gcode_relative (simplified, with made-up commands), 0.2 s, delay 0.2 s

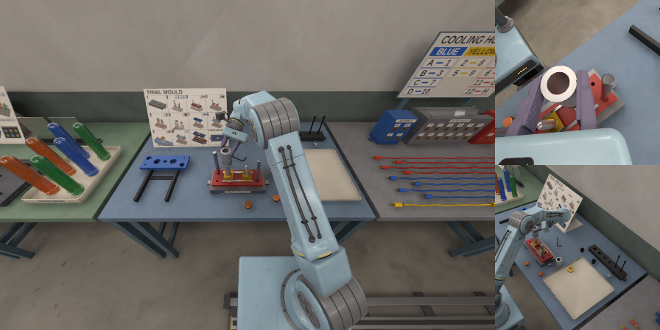R 492 281 197, -78 45 -43, 50 87 0, 38. Base. Head 0 47. Camera 20 185 617, 68 0 -73, 0 -100 0

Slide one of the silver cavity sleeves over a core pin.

G91 G1 X0.9 Y1.0 Z-13.2 A0.1 B0.0 C-0.5 S29.0
